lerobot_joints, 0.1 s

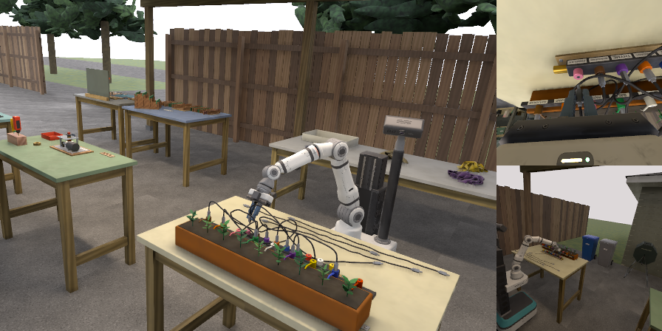R joints 24 18 92 23 39 -38, 667 -208 110, 58 1 -81, -2 100 0, 14. Torso joints 307. Base. Camera 1868 740 816, -74 -61 -29, -65 76 6
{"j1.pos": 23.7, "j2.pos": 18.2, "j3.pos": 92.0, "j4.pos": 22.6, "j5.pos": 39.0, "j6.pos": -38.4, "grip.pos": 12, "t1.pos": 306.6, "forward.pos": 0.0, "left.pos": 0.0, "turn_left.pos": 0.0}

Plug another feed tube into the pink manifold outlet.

{"j1.pos": 23.0, "j2.pos": 17.9, "j3.pos": 96.4, "j4.pos": 24.2, "j5.pos": 30.6, "j6.pos": -37.1, "grip.pos": 0, "t1.pos": 306.6, "forward.pos": 0.0, "left.pos": 0.0, "turn_left.pos": 0.0}
